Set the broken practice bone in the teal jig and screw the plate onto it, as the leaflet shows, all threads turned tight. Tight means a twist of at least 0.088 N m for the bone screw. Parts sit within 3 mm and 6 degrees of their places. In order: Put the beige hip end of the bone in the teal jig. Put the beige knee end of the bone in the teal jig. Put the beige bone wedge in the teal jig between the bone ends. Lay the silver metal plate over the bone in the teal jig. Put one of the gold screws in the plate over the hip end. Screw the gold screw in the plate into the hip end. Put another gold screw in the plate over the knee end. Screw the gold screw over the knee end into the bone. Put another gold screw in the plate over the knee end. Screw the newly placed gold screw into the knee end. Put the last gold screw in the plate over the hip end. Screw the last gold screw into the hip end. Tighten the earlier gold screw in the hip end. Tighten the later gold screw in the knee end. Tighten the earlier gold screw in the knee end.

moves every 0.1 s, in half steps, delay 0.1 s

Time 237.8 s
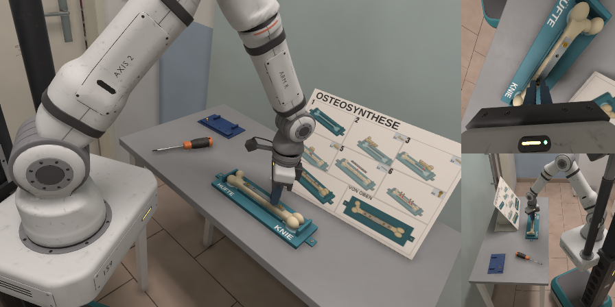C534 R544642405500600500531500595008e490511383

R500500502500622500500
R500500502500622500500
R500500502502622500500
R500500502502622500500
R500500502500622500500
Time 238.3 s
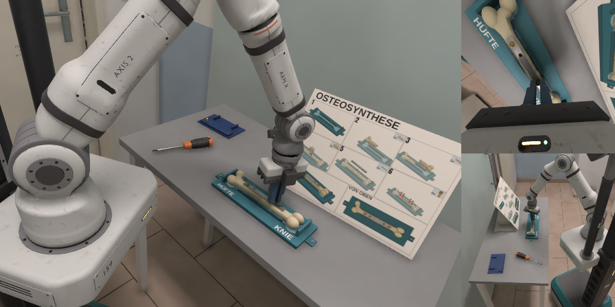C534 R544642405500600500599500515007e490511383

R500500502500624500500
R500500502502624500500
R500500502502622500500
R500500502500622500500
R500500502500622500500
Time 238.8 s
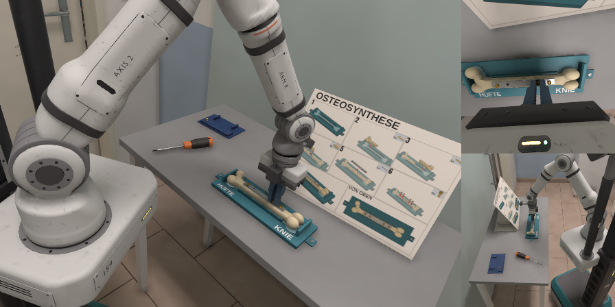C534 R544642405500600500557500418007e490511383

R500500502502622500500
R500500502502622500500
R500500502502622500500
R502500502500622500500
R502500502500624500500
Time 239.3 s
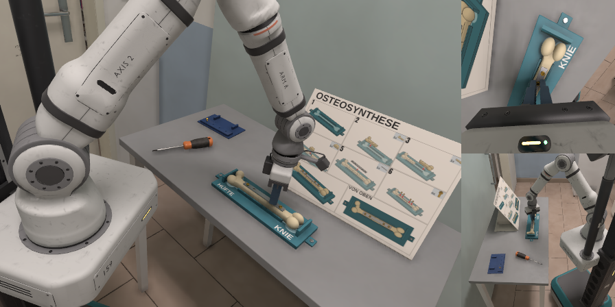C534 R544642405500600500462500407007e490511383

R502500502500624498500
R500500502502622498500
R500500502502622498500
R500500502500622500500
R500500502500622500500
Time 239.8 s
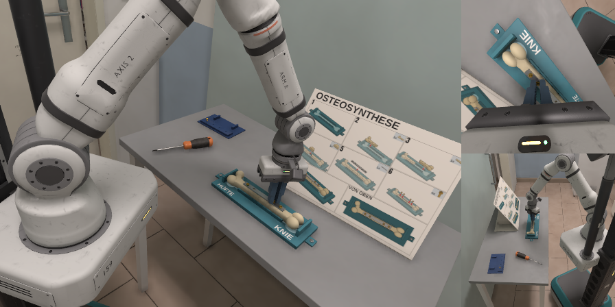C534 R544642405500600500400500504007e490511383

R500500502500622500500
R500500502502614500510
R500500502502574500505
hold
R500500502500504500500
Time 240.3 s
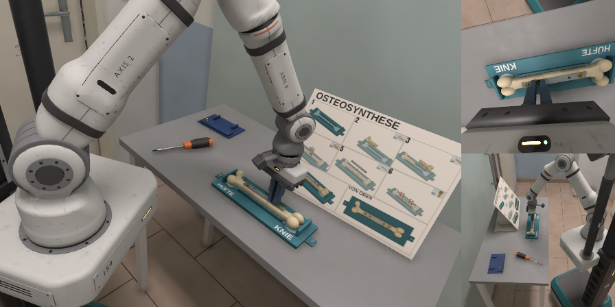C534 R544642405500600500439500579011e490511383

R500500500500500500500
hold
hold
R500498500500450500500
R500498500500402500500
R500496500500380500500
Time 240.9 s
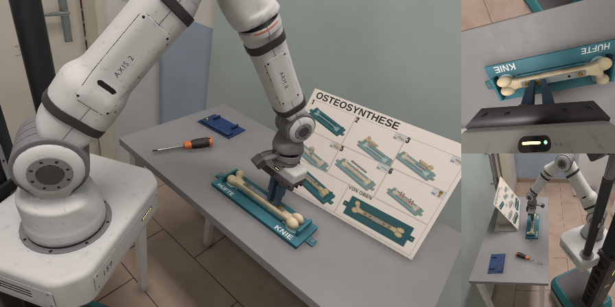C534 R544642405500600500423500563012e490511383

R500496500500378500500
R500498500500376500500
R500500500500378500500
R500500500500378500500
R500500500500378500500
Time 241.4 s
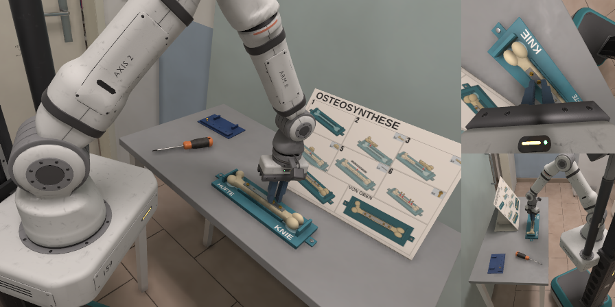C534 R544642405500600500405500470012e490511383

R500500500500378500500
R500500500500378500500
R500500500500378500500
R500498500500378500500
R498498500500376500500
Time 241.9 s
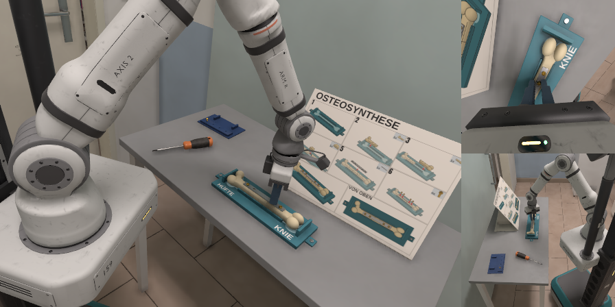C534 R544642405500600500484500401012e490511383

R498500500500376500500
R500500500500378500500
R500500498500378500500
R500500498500378500500
R500500500500378500500
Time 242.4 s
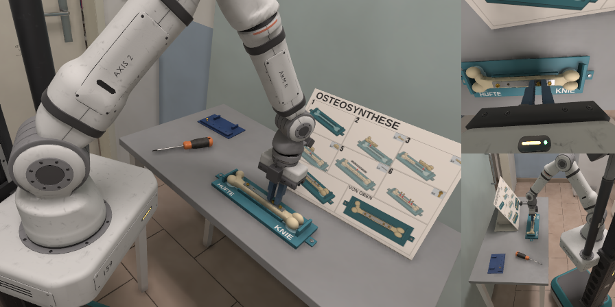C534 R544642405500600500581500442012e490510383

R500500502500378500500
R500500500500378500500
R500498500500378500500
R500500500500378500500
R500500500500376500500
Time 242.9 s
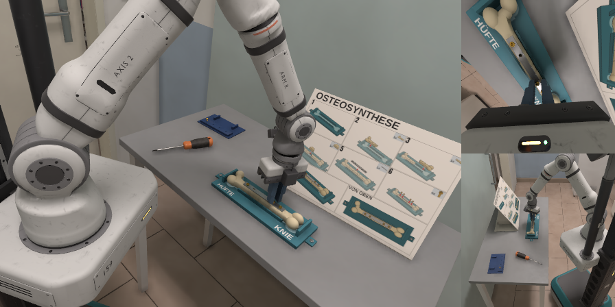C534 R544642405500600500583500556012e490511383

R500502500500376498500
R500502500500378498500
R500502500500386500488
R500502500500426500500
hold
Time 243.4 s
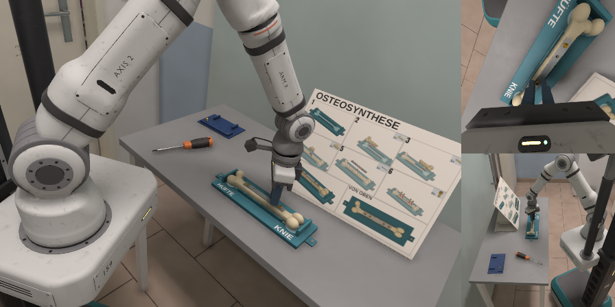C534 R544642405500600500499500600012e490511383

R498500500500496500500
hold
hold
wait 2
R498500502500550500500
R498500502500600500500
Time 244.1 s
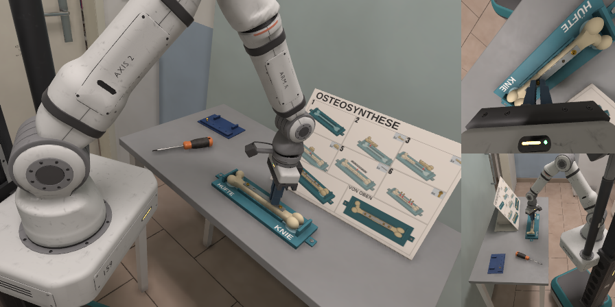C534 R544642405501600500490500599007e490511383

R498500502502622500500
R498500502502624500500
R498500502502624500500
R500500504502624502500
R500500504502624500500
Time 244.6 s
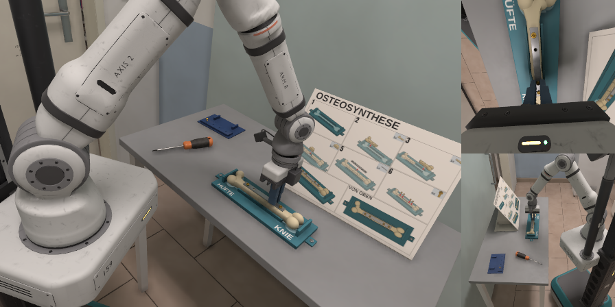C534 R544642404501600500583499556007e490511383

R500500504500626500500
R500500504500626500500
R500502504502624500500
R500502502502624500500
R500502502500624500500
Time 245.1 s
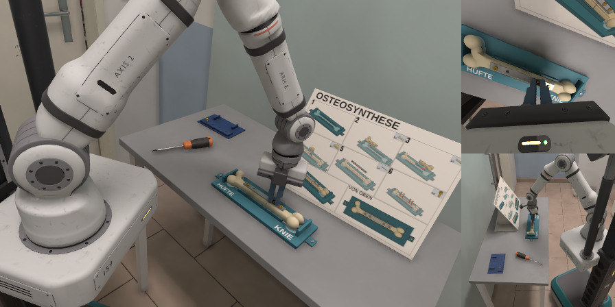C534 R544642405500600500592500461007e490511383

R500502502500624500500
R500500502500624500500
R502500502502624500500
R502502502502624500500
R502502502502624498500
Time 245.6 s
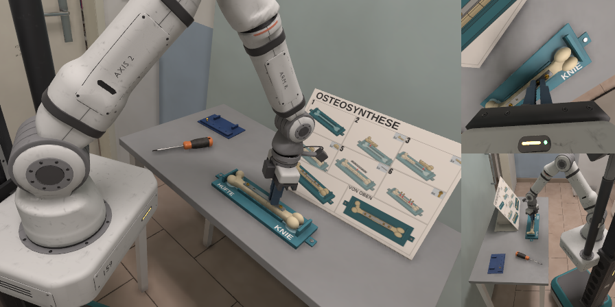C534 R544643405500600499506499400007e490511384

R502500502500622498500
R502500500500622500500
R502500500502622500500
R502500500502622498500
R500500500500622498500
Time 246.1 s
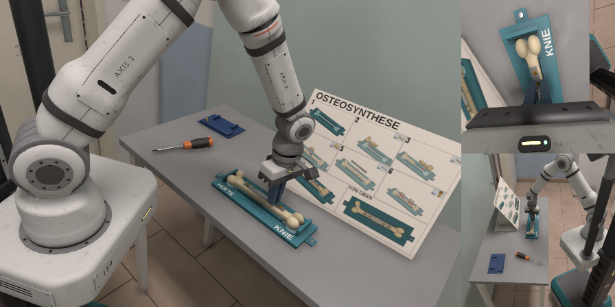C534 R544643405500600500413500450007e491511383

R500500502500622500500
R500500502500624500500
R500500500500624500500
R500500500500614500510
R500500500500572500505
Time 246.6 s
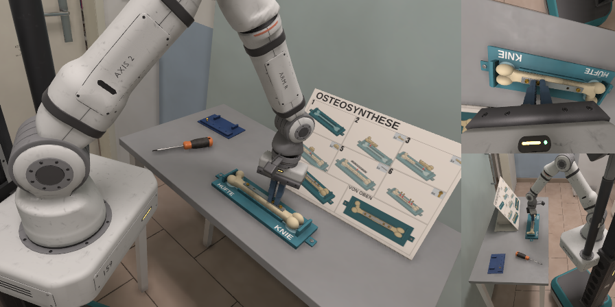C534 R544643405501600500417501556007e490511384

R500500500502528500500
hold
R498500500500500500500
hold
hold
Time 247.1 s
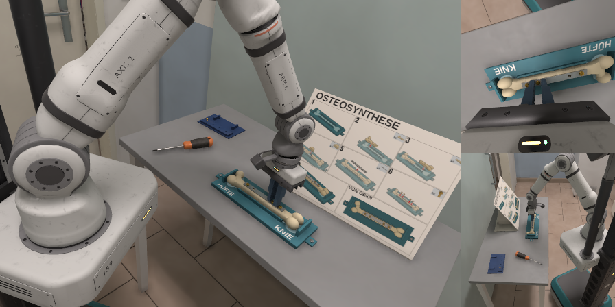C534 R544643405501600500439500579012e490511383

hold
hold
hold
R500486504500496500500
R495472512500490500500
R485468537500466500500
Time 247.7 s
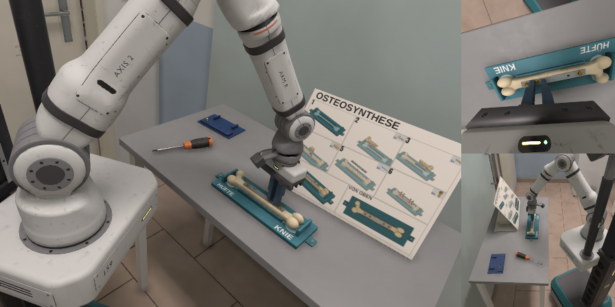C534 R544641405500600500438500578012e490511383

R472476566500440500509
R464486587500420500500
R459494597500410500500
R457498599500406500500
R457500601500406502500
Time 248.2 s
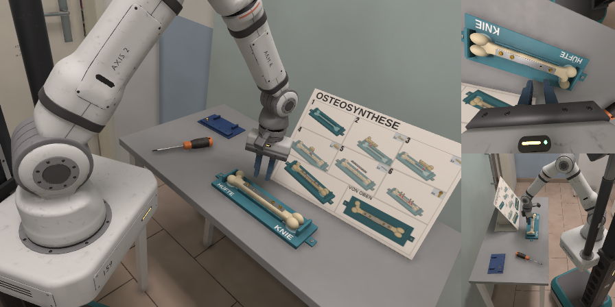C534 R535637425501600500404501526021e483508391

R457500601500408502500
R457500601502408502500
R457500599502406500500
R459500599502406500500
R459500599500406500500
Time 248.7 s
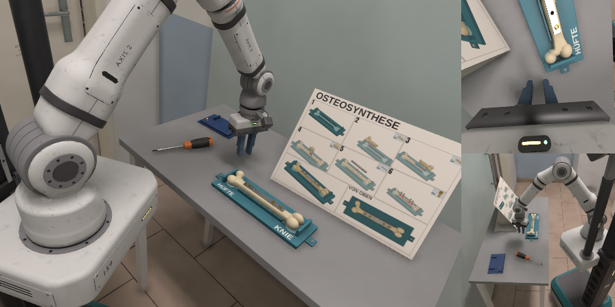C534 R522637453500600500422500438021e477512406

R457500601500408500500
R457500601500408502500
R457500599502406502500
R459500599502406500500
R457500599502406500500
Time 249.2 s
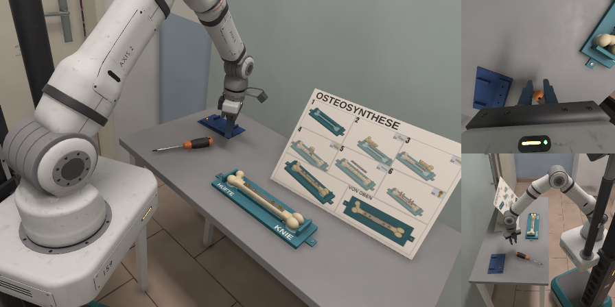C534 R512637477500600500487500401021e473517417

R457500601500408500500
R459500599500408500500
R462500595500410500500
R462500587500418502500
R470502570502434502500
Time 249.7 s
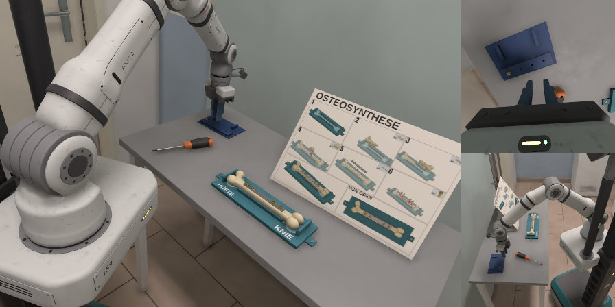C534 R499637505500600499569499428021e467529433

R480502550502452500500
R485500537502464500500
R487502531500470500500
R487504529500474500500
R488506527500476500500
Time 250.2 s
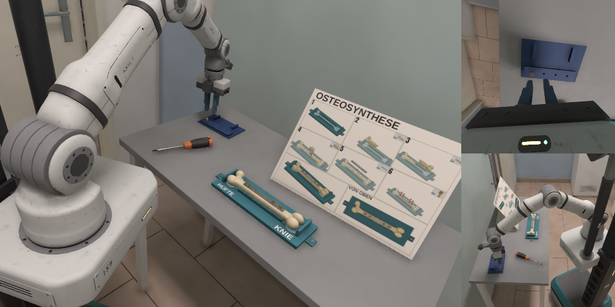C534 R495637514500600500589500454021e465534438

R492512519500482500500
R497518510
R500514502500498500500
hold
hold
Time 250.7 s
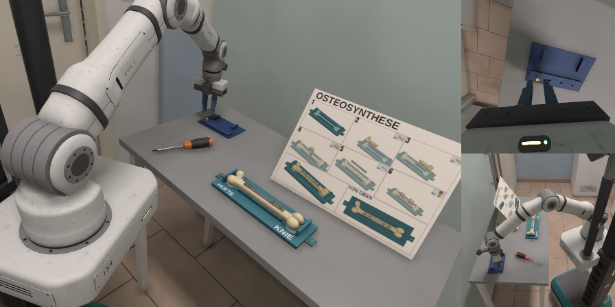C534 R493640518500600500593500464021e464538441

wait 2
R498516498
R496532498
R498536498
R500526498
R500514498
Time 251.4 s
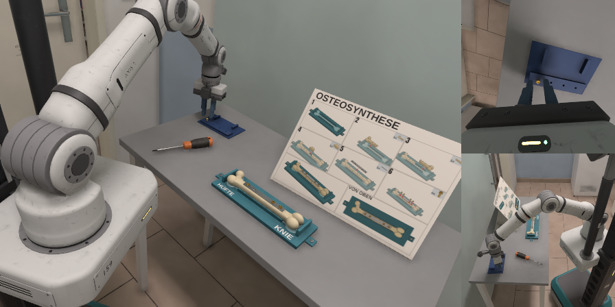C534 R493645518500600500593500464021e465540443

hold
hold
R500498500502500500479
hold
hold
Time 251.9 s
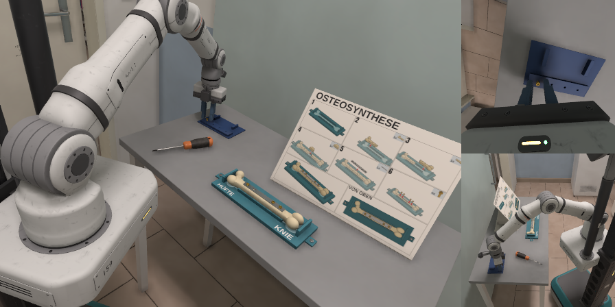C534 R493647517500600500593500464021e465541443

hold
hold
hold
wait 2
R500482500
R502462496500496500500
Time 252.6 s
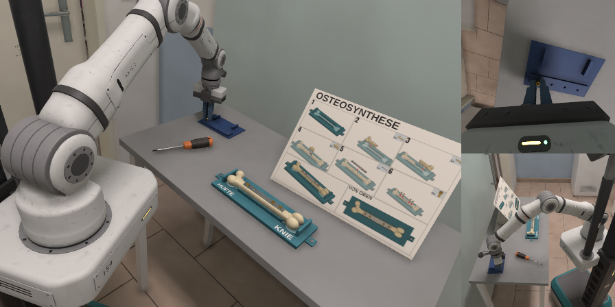C534 R493647517500600501593500464007e465541443

R508438475500484500500
R519428445498468500500
R532444410498446500500
R540474385500430500500
R545494373500424500500
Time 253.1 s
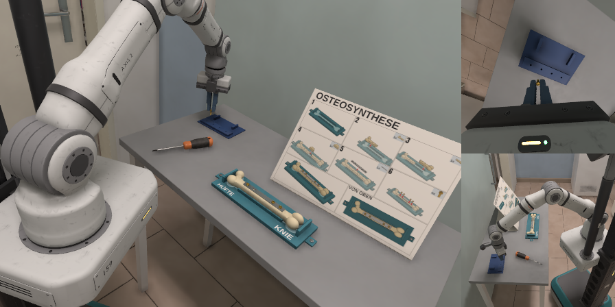C534 R498633504500600500600500493007e466524430

R545498371498424500500
R545498371498422500500
R545500371498422500500
R545500371498422500500
R545500373500420500500
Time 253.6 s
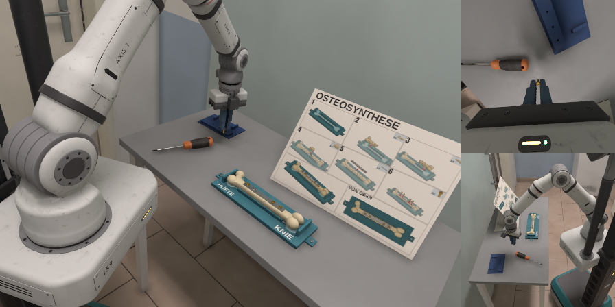C534 R511633470500600501581500558007e471512412

R545498373500420500500
R545498371498422500500
R545500371498422500500
R543500377500424500500
R538500393500434500500
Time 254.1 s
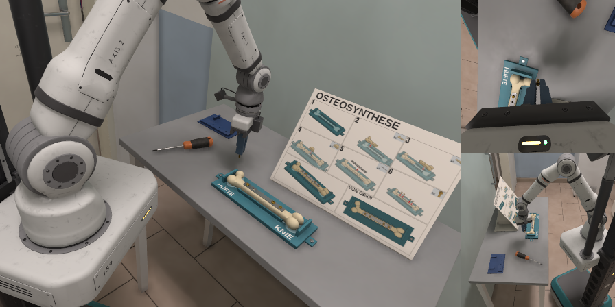C534 R523633437500600501524500597007e476505395

R532500412498444498500
R524502438498460498500
R516502457498472500500
R513504469500480500500
R510506473500482500500
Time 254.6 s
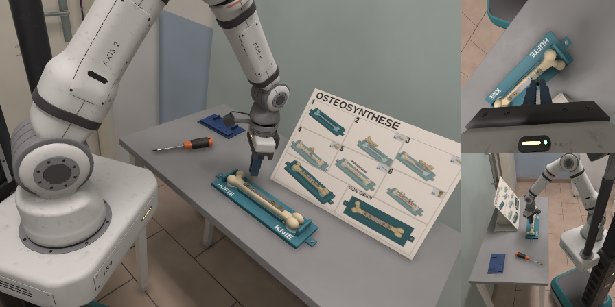C534 R530633419500600500486500599007e478504388

R506514480500488500500
R503520492
R500514498
R500504500
hold
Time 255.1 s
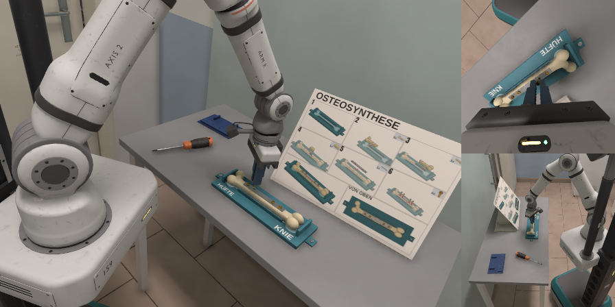C534 R532636415500600500477500597007e480505387

hold
hold
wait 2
R500502502
R500506504
R499510506
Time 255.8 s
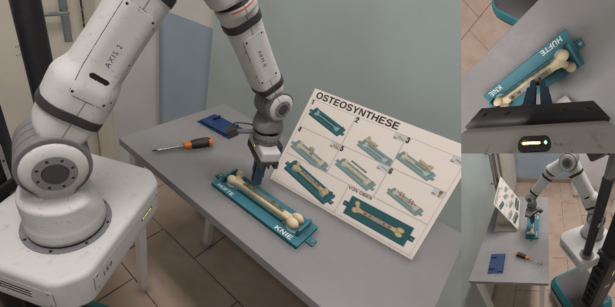C534 R532636416500600500477500597007e481506387

R500510504
R500510500
R500508500
R500506500
R500504500
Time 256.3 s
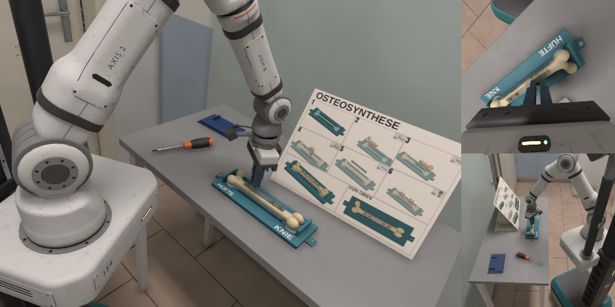C534 R532639416500600500477500597007e482507388

R498504500
hold
R500502500
R500506500
R500508500
R500500500
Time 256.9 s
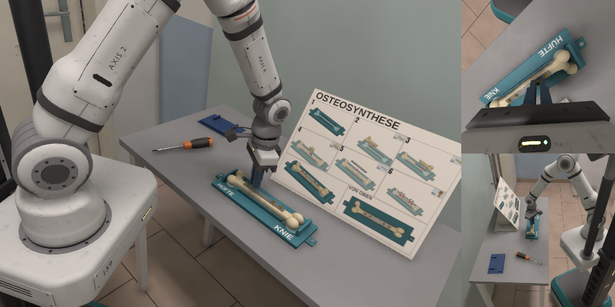C534 R532640416500600500477500597007e483507389

hold
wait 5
R500502500
hold
R500504500
hold
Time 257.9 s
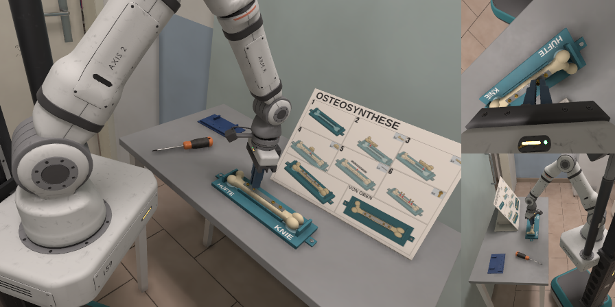C534 R532640416500600500477500597007e483507389

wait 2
R500504498
hold
R498502500
R498504502
hold
R502504502
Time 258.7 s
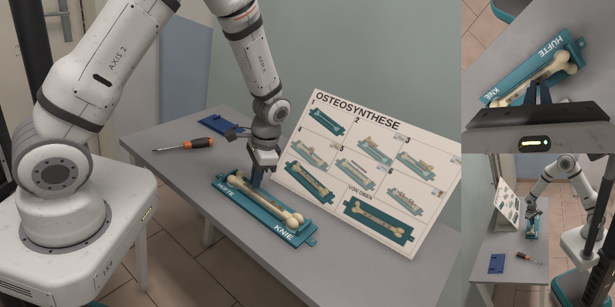C534 R531640416500600500477500597007e482507389

hold
R502502500
R502502498
R504504498
R502504496
